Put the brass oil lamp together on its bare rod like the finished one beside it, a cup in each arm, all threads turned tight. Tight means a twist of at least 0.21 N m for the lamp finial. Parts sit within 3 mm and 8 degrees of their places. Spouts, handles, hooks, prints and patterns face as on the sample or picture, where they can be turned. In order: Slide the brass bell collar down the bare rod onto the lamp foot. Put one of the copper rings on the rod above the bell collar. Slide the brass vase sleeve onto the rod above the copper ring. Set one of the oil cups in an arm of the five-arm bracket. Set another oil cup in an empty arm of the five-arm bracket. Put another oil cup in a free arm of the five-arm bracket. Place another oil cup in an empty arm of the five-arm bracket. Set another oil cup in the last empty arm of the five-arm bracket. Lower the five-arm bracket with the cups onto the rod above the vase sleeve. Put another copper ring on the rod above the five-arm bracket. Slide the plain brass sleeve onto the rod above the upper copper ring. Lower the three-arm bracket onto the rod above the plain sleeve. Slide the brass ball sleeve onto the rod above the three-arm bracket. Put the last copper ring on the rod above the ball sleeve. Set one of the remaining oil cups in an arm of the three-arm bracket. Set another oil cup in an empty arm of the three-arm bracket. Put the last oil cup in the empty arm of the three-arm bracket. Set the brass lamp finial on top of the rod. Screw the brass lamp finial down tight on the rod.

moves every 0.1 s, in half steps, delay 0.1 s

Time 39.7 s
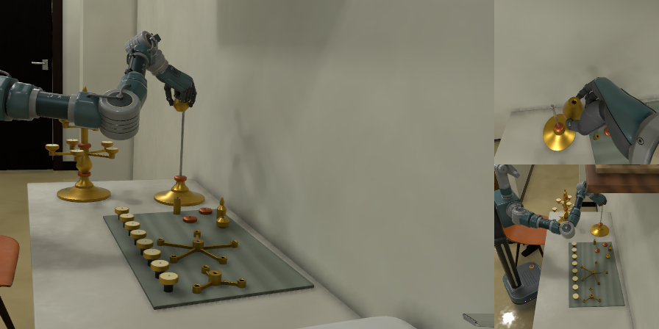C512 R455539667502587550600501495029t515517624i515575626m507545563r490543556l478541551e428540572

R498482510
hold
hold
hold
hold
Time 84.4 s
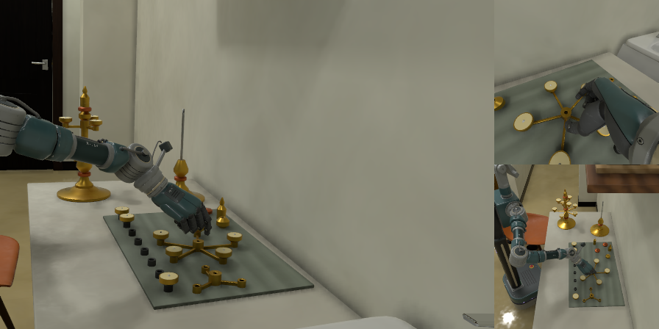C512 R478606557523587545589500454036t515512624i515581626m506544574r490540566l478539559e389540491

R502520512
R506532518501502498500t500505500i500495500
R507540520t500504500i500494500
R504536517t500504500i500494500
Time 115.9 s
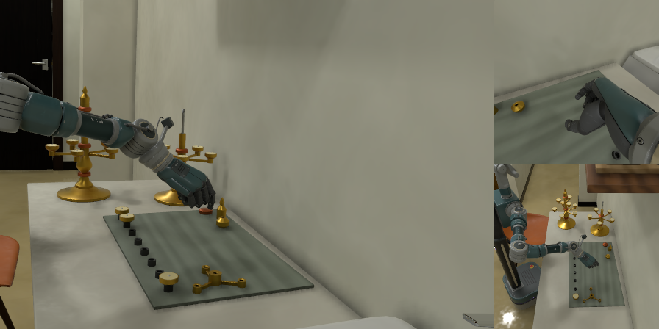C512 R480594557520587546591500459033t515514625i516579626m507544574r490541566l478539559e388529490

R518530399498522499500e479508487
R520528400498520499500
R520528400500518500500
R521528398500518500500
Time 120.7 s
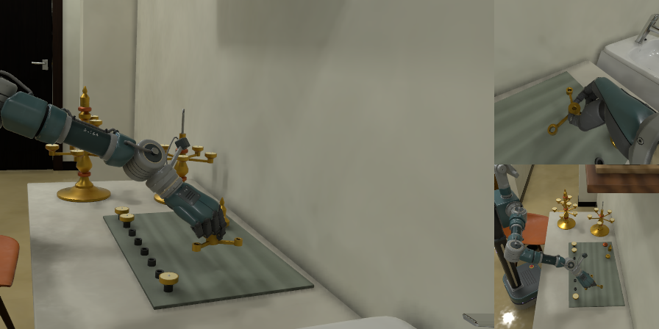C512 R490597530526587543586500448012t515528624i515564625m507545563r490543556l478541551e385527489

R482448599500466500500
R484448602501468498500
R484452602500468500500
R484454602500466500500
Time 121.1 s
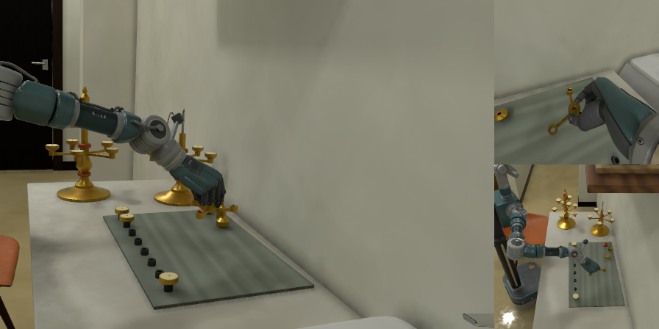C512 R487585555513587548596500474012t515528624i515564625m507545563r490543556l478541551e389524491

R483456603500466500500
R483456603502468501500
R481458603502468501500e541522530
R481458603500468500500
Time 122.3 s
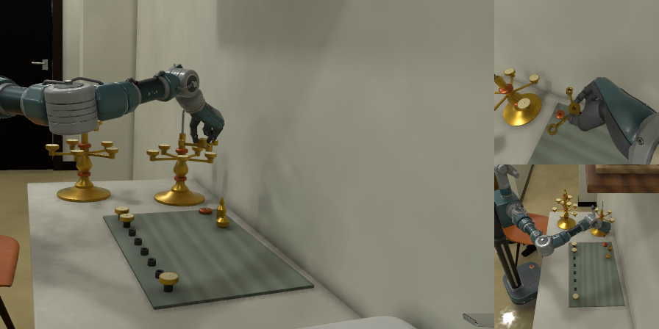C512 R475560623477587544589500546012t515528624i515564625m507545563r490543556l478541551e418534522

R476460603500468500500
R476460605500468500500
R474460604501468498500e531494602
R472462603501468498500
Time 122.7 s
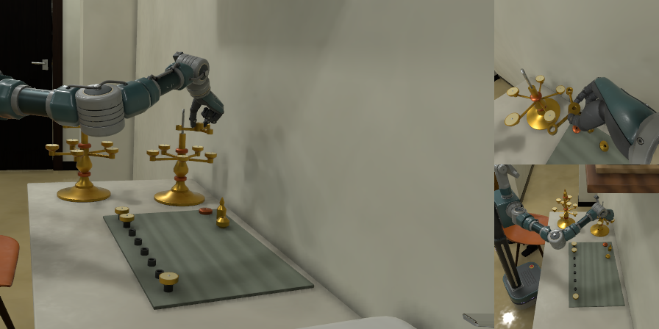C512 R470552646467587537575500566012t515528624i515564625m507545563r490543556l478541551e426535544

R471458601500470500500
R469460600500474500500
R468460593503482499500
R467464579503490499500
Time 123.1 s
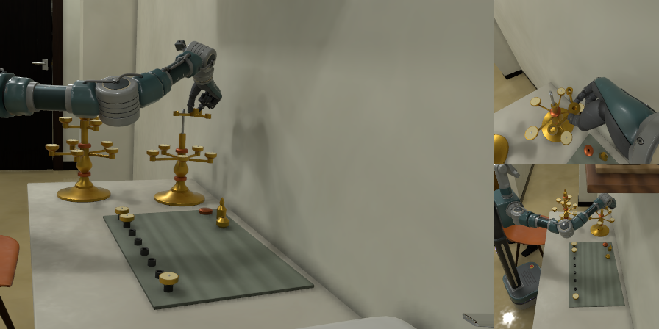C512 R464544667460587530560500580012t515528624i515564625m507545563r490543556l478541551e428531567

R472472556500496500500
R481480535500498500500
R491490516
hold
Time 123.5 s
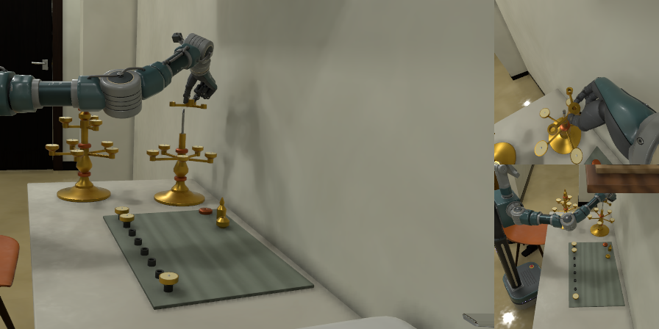C512 R460540677459587529558500581012t515528624i515564625m507545563r490543556l478541551e427529576

hold
hold
hold
hold
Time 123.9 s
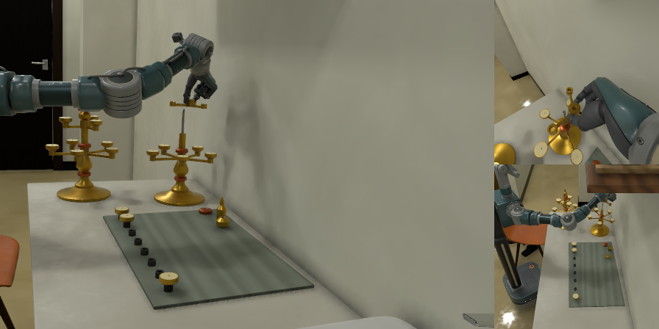C512 R461540676459587529558500581012t515528624i515564625m507545563r490543556l478541551e427529576

R494496498
R495496496
hold
hold
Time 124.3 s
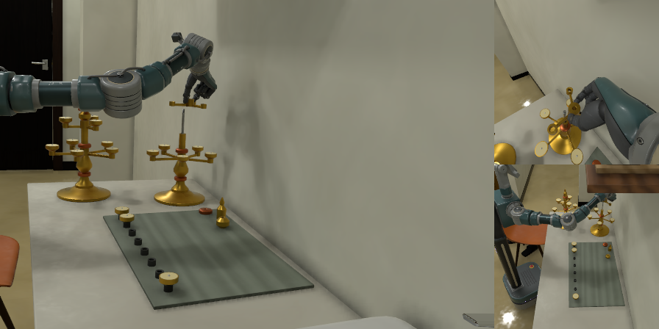C512 R460540676459587529558500581012t515528624i515564625m507545563r490543556l478541551e427529576

hold
R484500506500498500500
R473502513500496500500
R472508514
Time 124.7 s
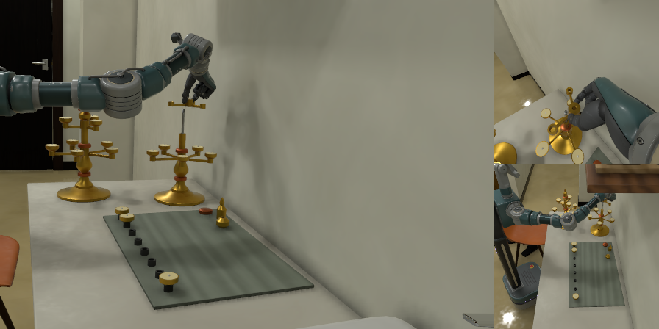C512 R458540677459587529557500582012t515528624i515564625m507545563r490543556l478541551e427530576

R476514512500498500500e501500503
R484516506500498500500e501502503
R494512500
hold
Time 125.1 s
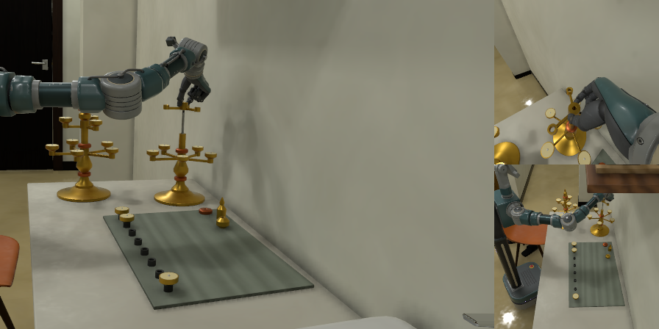C512 R455543679459587528556500583012t515528624i515564625m507545563r490543556l478541551e427530576

R496500498
hold
hold
R498498499
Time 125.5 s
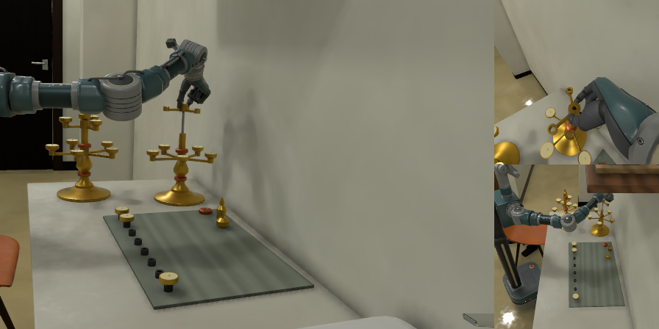C512 R455544679459587528556500583012t515528624i515564625m507545563r490543556l478541551e427531575

R498506499
R496518498
R496534498
R496546498
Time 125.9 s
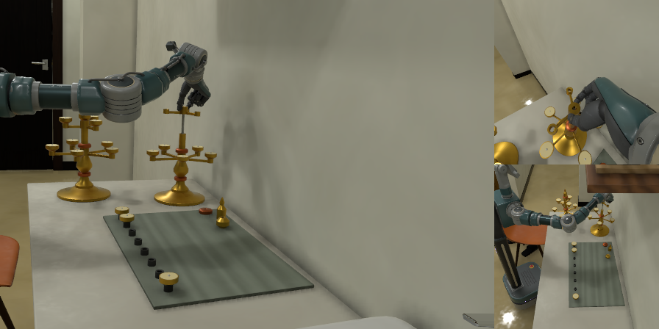C512 R455549679458587528556500583012t515528624i515564625m507545563r490543556l478541551e427533574

R496552498
R498552499
R496542498
R496528498
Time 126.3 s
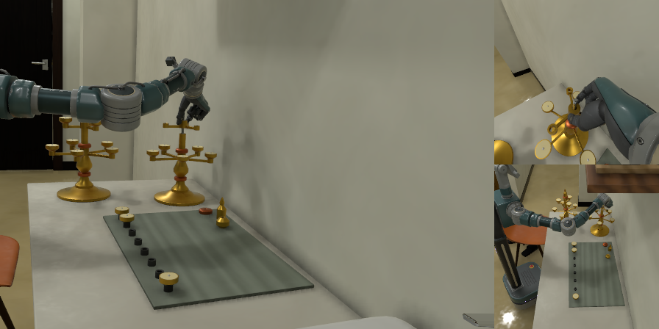C512 R455560679458587528556500583012t515528624i515564625m507545563r490543556l478541551e428538572

R496516498
R496512498
hold
hold
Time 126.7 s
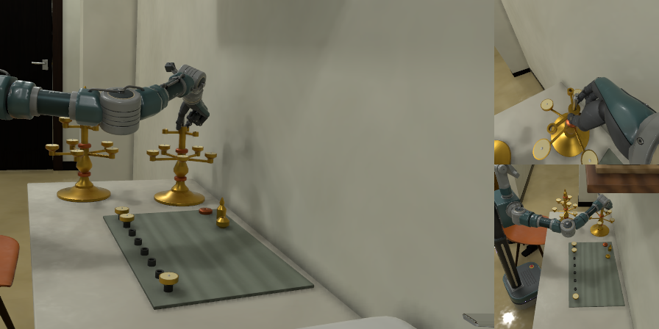C512 R455562679459586529556499583012t516528624i515564625m507545563r490543556l478541551e428539572

hold
hold
Rt501513496i502487496
Rt500502500i500498500
R496504500t500499500i500501500
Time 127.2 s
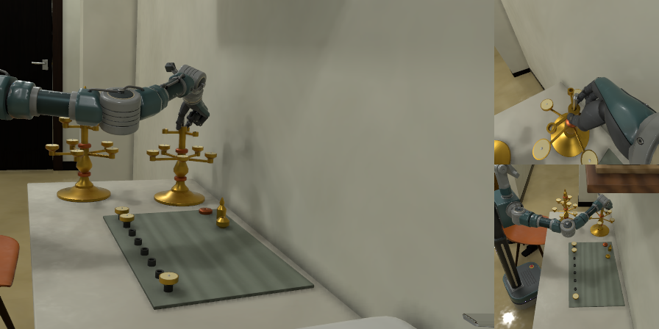C512 R455562679459586529556499583013t516527624i515564625m507545563r490543556l478541551e428539572

R496500500t500499500i500502500
R497486497t500499500i500502500
R501472492t500498500i500502500
R511460474t499494500i500507500m500499503r500499502l500499502
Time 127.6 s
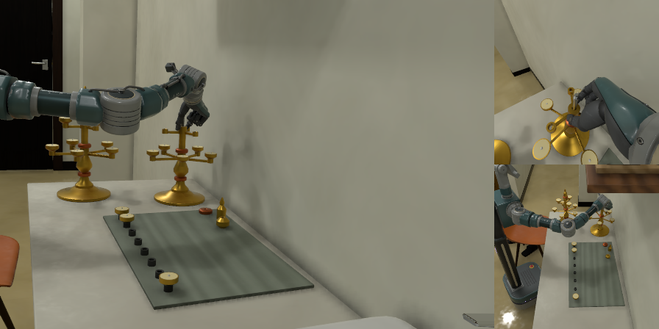C512 R456561679458587528556500583016t516525625i515567626m507545563r490543556l478541551e428538572

R524458454500504500500t499489500i500511500m500499506r500499504l500499503
R537474431500508500500t499485500i500515500r500497505l501497504
R546500415500508500500m499500506r500499506l501499505
R548524412500510500500m499500506e500508433
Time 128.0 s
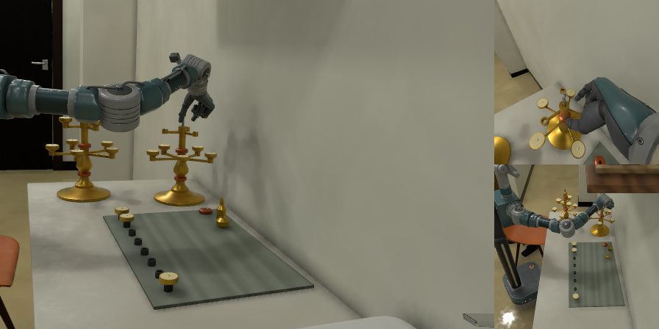C512 R462555667460587530559500580035t515513625i515581626m507544568r490540561l479539555e428537562

R547540413498510499500r500501503l500500503e495510433
R544552416498510499500r500500502e494510437
R542558420500510500500r500500502l500500502
R539564421500510500500
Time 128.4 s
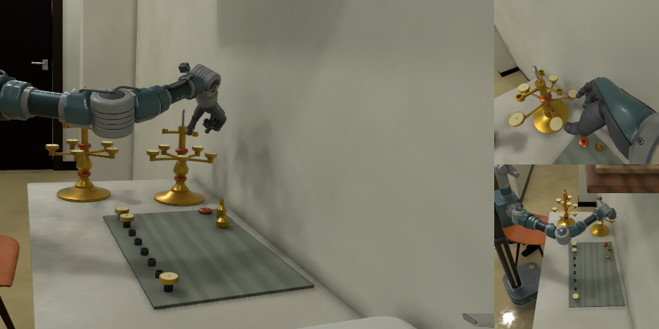C512 R473564649462587532565500576041t515508625i515584626m506544574r490541565l478539559e427539548

R539568423500510500500t500501500r500500501
R538568425501512498500
R538568425501512498500
R537570427500510500500
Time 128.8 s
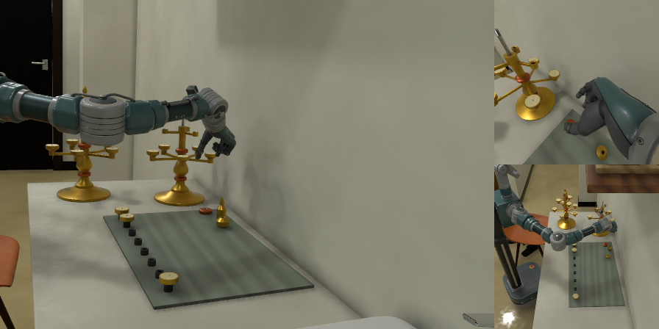C512 R482579632465587536571500570040t515509625i515584626m506544574r490541566l478539560e424542537

R537572427500510500500
R537572427498510499500
R537570427498510499500
R533564431500510500500
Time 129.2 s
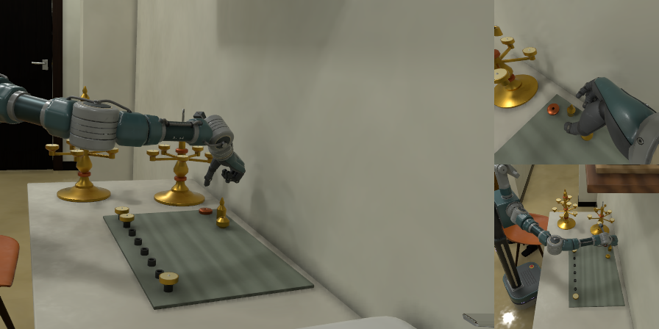C512 R491595616468587538576500564040t515509625i515584626m506544574r490541566l478539560e422545533

R527556440500508500500
R521540455
R512526472
R504510486
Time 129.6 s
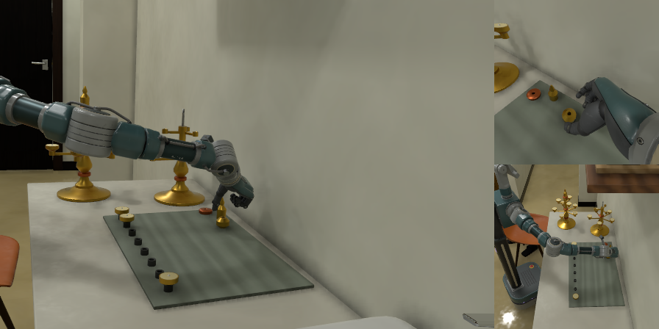C512 R497606604469587540579500561040t515509625i515584626m506544574r490541566l478539560e422548533

hold
hold
hold
hold
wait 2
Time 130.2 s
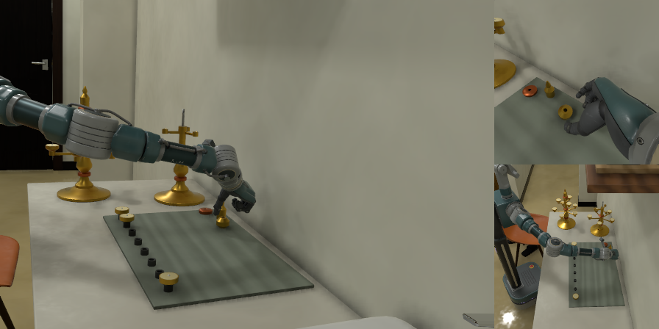C512 R498607603470587539579500561040t515509625i515584626m506544574r490541566l478539560e422548533

R497496501
hold
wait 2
R491508505t500503500i500496500
R487520510
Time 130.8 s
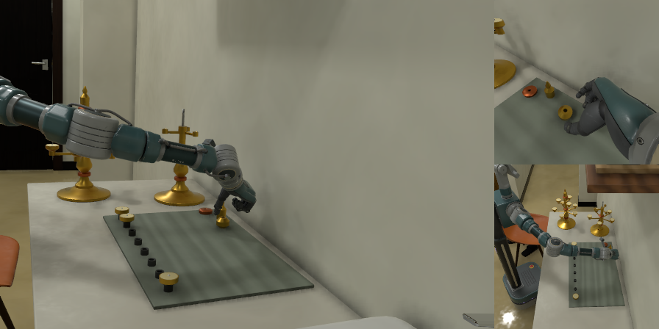C512 R498607603470587539579500561040t515509625i515584626m506544574r490541566l478539560e422548533

R485532515t500503500i500496500
R482540518t500503500i500495500e503514514
R486536514t500503500i500495500
R491524507t500503500i500495500
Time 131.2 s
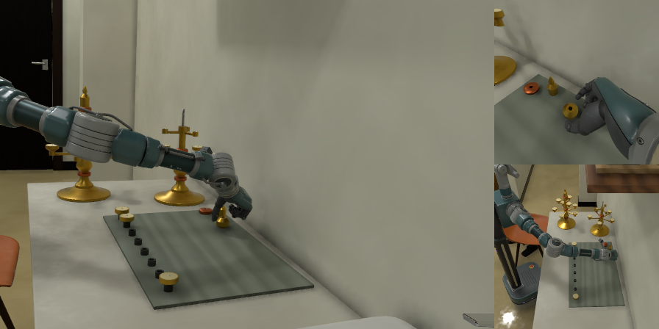C512 R495615607469587539579500561033t515513625i515578626m506544574r490541566l478539560e422551535

R493514501t500504500i500494500
Rt500504500i500494500
Rt500504500i500494500
Rt500505500i500493500
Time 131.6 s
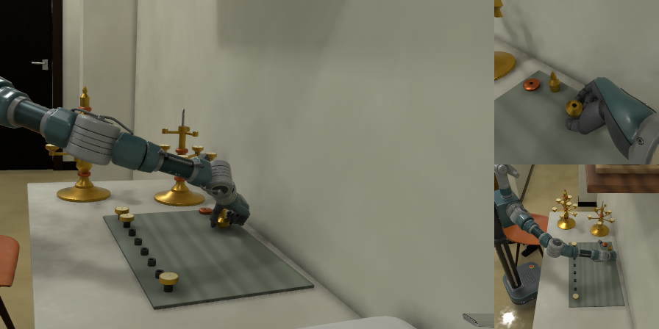C512 R495618607470587539579500561026t515517625i515572626m506544574r490541566l478539560e422551535

Rt500505500i500499500
Rt500502499
Rt501508498i501490497r500500499l501500499
Rt501515497i502480495m500500497r500500497l501500497
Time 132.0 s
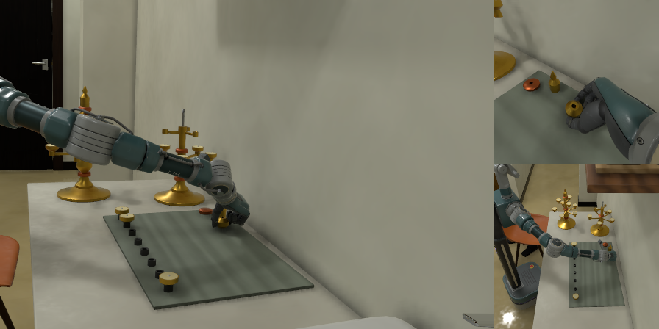C512 R495618607470587539579500561021t515521624i515570626m506544574r490541566l479539560e422551535

Rt501521495i503475492
Rt502522495i503478493m500500497r500500497l501500497
R498494499t502523494m500500497r500500497l501500497
R497482501m500500497
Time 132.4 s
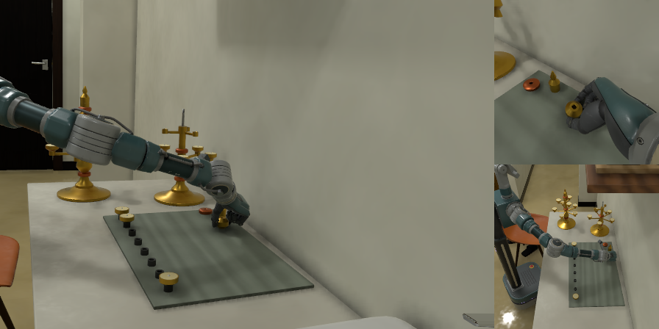C512 R495618607470587539579500561020t515520624i515567625m506544570r490540562l479539556e422551535

R495466502m500500497r500500497l500500498
R488444512i504478493m500500497l500500498
R483424525m500500497r500501497l500500498
R476414542
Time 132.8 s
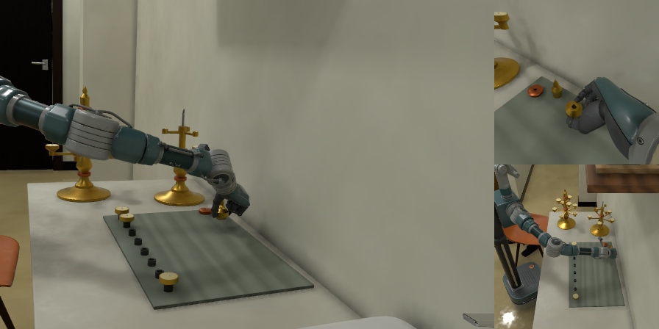C512 R493607610470587539579500561020t515521624i516567625m506544566r491540559l479539553e422547532

R469412554502498501500m500500497r499501498l500501499
R464414565502496501500
R463418567500496500500
R460422570m500501499r500501499l500501499
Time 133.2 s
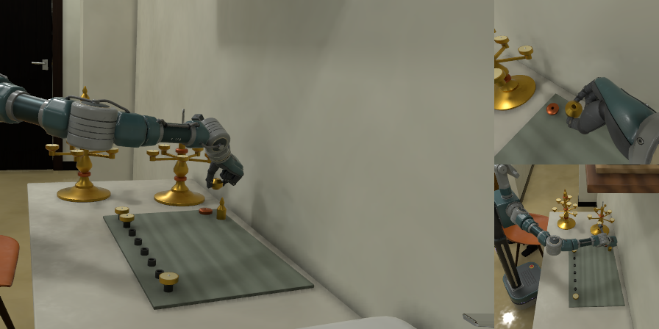C512 R487589624469587539578500563020t515521624i516567626m506544563r490541557l479540552e423543533

R460422570500496500500
R459424572e511490535
R459426572502496501500e515486543
R458426574
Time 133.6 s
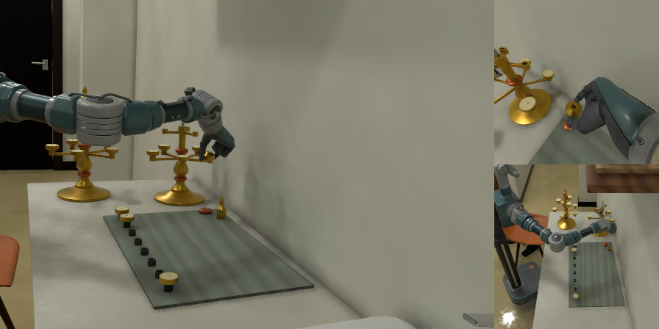C512 R480575638468587538577500564020t515521624i516567626m506545563r490542556l478541551e424541538

R458426574
R459426572501496498500
R459426572
R459426572500498500500
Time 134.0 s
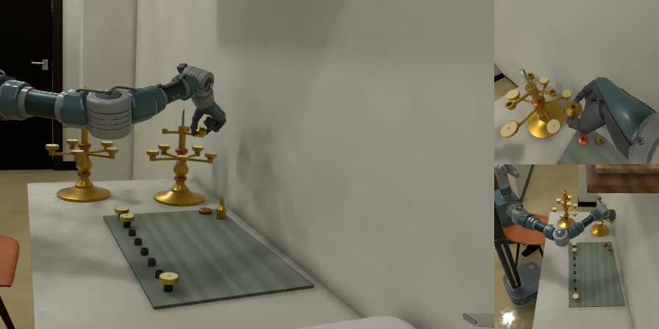C512 R470557656467587538575500566020t515521624i516567626m506545563r490542556l478541551e427538551

R459428572500498500500
R460432565
R465440559500498500500
R473454543e497476544
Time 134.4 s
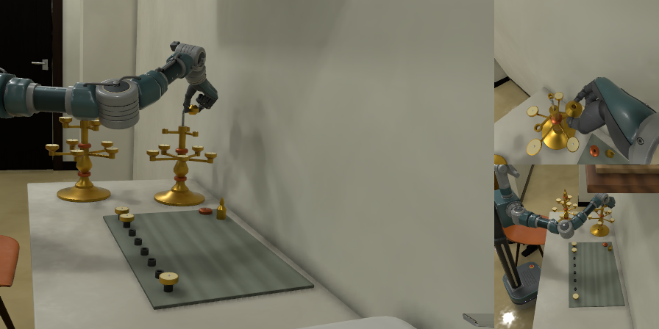C512 R463543670466587537574500567020t515521624i516567626m506545563r490542556l478541551e428533566

R480470526
R489484511
hold
hold
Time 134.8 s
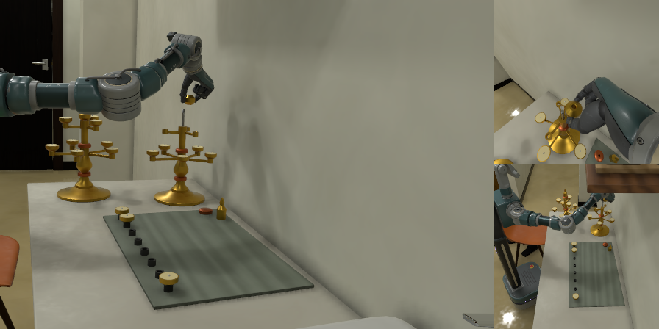C512 R461539674466587537574500567020t515521624i516567626m506545563r490542556l478541551e428530569

Rt503522495r500501499l500501500
hold
R496498498
hold
hold
